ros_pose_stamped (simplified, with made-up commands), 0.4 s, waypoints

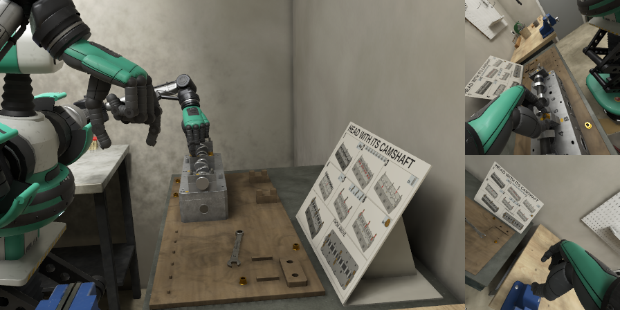R 348 -346 1216, 0 0 -100, 100 1 0, 30, tips 15 16 125, 15 78 126, 6 44 74, -10 40 66, -22 39 59. L 402 370 1012, 0 -5 -100, -22 97 -4, 4, tips 15 -33 125, 16 -58 126, 7 -45 63, -10 -42 56, -22 -42 51. Base. Camera 461 -945 1341, 5 97 -26, 100 -6 -5
right_pose: {position: {x: 0.3475, y: -0.3461, z: 1.2155}, orientation: {x: 0.704, y: 0.710, z: -0.001, w: 0.001}}
right_gripper: {position: 0.0302}
right_thumb: {thumb_x: 0.0147, thumb_y: 0.0155, thumb_z: 0.1246}
right_index: {index_x: 0.0150, index_y: 0.0778, index_z: 0.1257}
right_middle: {middle_x: 0.0062, middle_y: 0.0437, middle_z: 0.0739}
right_ring: {ring_x: -0.0098, ring_y: 0.0402, ring_z: 0.0658}
right_little: {little_x: -0.0215, little_y: 0.0392, little_z: 0.0595}
left_pose: {position: {x: 0.4023, y: 0.3701, z: 1.0118}, orientation: {x: 0.110, y: -0.994, z: 0.023, w: 0.001}}
left_gripper: {position: 0.0042}
left_thumb: {thumb_x: 0.0151, thumb_y: -0.0325, thumb_z: 0.1245}
left_index: {index_x: 0.0163, index_y: -0.0585, index_z: 0.1261}
left_middle: {middle_x: 0.0066, middle_y: -0.0449, middle_z: 0.0626}
left_ring: {ring_x: -0.0102, ring_y: -0.0419, ring_z: 0.0560}
left_little: {little_x: -0.0220, little_y: -0.0422, little_z: 0.0509}
base: {forward: 0.0000, left: 0.0000, turn_left: 0.000}

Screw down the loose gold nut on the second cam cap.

right_pose: {position: {x: 0.3480, y: -0.3464, z: 1.2155}, orientation: {x: 0.706, y: 0.708, z: 0.000, w: 0.003}}
right_gripper: {position: 0.0304}
right_thumb: {thumb_x: 0.0147, thumb_y: 0.0156, thumb_z: 0.1246}
right_middle: {middle_x: 0.0061, middle_y: 0.0440, middle_z: 0.0741}
right_ring: {ring_x: -0.0098, ring_y: 0.0402, ring_z: 0.0660}
right_little: {little_x: -0.0214, little_y: 0.0393, little_z: 0.0595}
left_pose: {position: {x: 0.4024, y: 0.3692, z: 1.0124}, orientation: {x: 0.567, y: -0.823, z: 0.021, w: -0.013}}
left_gripper: {position: 0.0090}
left_thumb: {thumb_x: 0.0160, thumb_y: -0.0294, thumb_z: 0.1244}
left_index: {index_x: 0.0162, index_y: -0.0623, index_z: 0.1253}
left_middle: {middle_x: 0.0066, middle_y: -0.0449, middle_z: 0.0625}
left_ring: {ring_x: -0.0097, ring_y: -0.0414, ring_z: 0.0572}
left_little: {little_x: -0.0213, little_y: -0.0410, little_z: 0.0521}
base: {forward: -0.0001, left: -0.0003, turn_left: 0.000}
